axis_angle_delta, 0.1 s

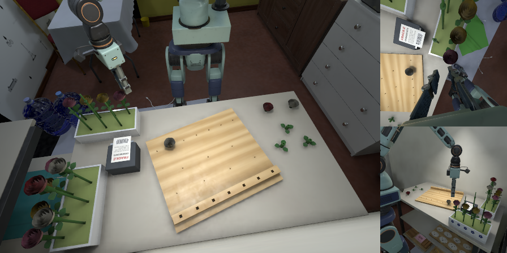R 391 -290 1030, 1 0 -100, -76 -65 0, 30. Base. Camera 904 -18 1524, -53 -3 -85, 2 100 -5

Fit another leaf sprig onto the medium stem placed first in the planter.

position: 0.6 5.2 -0.6; rotation: 0.00 0.00 1.00 2.5
base: 0.0 0.0 0.0
